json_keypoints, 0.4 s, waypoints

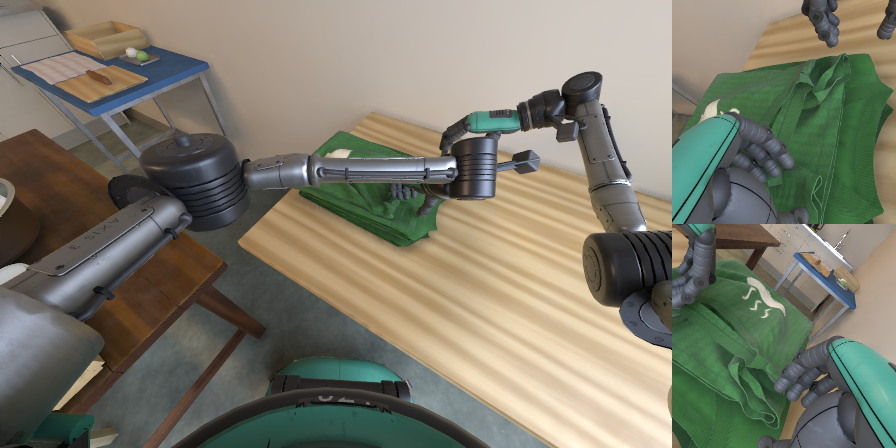R 622 -269 906, 6 27 -96, 31 91 27, 41, tips 15 17 124, 21 73 125, 4 72 125, -13 73 122, -28 75 110. L 479 -153 890, 5 -6 -100, -97 -23 -3, 37, tips 15 -21 124, 21 -73 125, 4 -72 126, -13 -73 122, -28 -75 109. Base. Head 3 46. Camera 142 4 1265, 58 4 -81, 5 -100 -1
{"right": {"points": [615.6, -300.8, 1021.6, 613.0, -296.3, 897.9, 631.7, -240.8, 914.5], "thumb": [15.1, 16.6, 124.4], "index": [21.1, 72.6, 125.2], "middle": [4.1, 72.5, 125.3], "ring": [-12.8, 72.6, 121.9], "little": [-27.6, 74.8, 109.6]}, "left": {"points": [472.8, -145.7, 1009.8, 451.2, -159.5, 889.3, 506.2, -146.4, 891.2], "thumb": [14.7, -20.9, 124.5], "index": [21.4, -72.7, 125.1], "middle": [3.7, -72.3, 125.5], "ring": [-12.7, -73.0, 121.9], "little": [-27.7, -75.2, 109.1]}, "base": [0.0, 0.0, 0.000], "head": [0.051, 0.798]}

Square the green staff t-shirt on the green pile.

{"right": {"points": [628.7, -280.3, 1029.4, 623.4, -276.9, 906.7, 637.3, -228.2, 918.5], "thumb": [15.1, 21.6, 124.2], "index": [21.1, 71.2, 125.2], "middle": [4.1, 71.4, 125.3], "ring": [-12.7, 72.8, 121.9], "little": [-27.5, 75.0, 109.6]}, "left": {"points": [463.1, -130.5, 1024.3, 443.5, -147.3, 903.7, 497.2, -129.3, 905.8], "thumb": [14.6, -20.9, 124.5], "index": [21.3, -72.8, 125.1], "middle": [3.7, -72.4, 125.6], "ring": [-12.7, -73.2, 121.9], "little": [-27.7, -74.9, 108.7]}}
